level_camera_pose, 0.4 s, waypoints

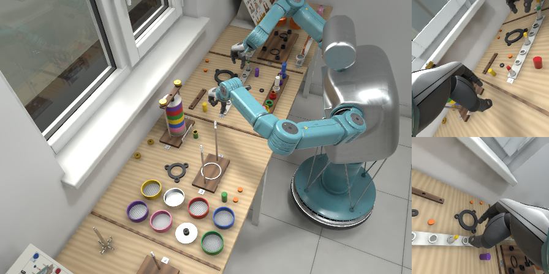R 100 1019 1315, 0 100 0, -60 0 80, 24, tips 15 19 125, 15 74 126, 7 44 74. L -5 1028 1031, 0 100 2, 62 1 -78, 25, tips 15 -19 124, 15 -75 125, 6 -43 74. Base. Camera 1177, -4 76 64, 100 5 0
R525755579500600500440500580024t500500500i500500500m500500500 L499757508500600502562501422025t500500500i500500500m500500500 B500500500

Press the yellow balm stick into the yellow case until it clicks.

R524768575500600500424500564024 L492760505499600506587504451024t500500499
